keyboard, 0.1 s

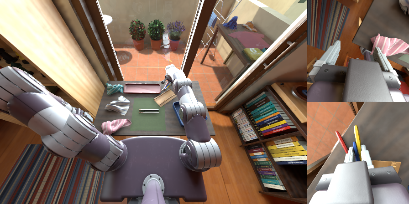R 167 730 681, 17 95 26, 75 5 -66, 21. L -461 634 249, 0 100 0, 95 0 30, 94. Base. Head 0 57. Camera 765, 0 84 54, 100 0 0

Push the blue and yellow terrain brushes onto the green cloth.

R> r5 s1 x4
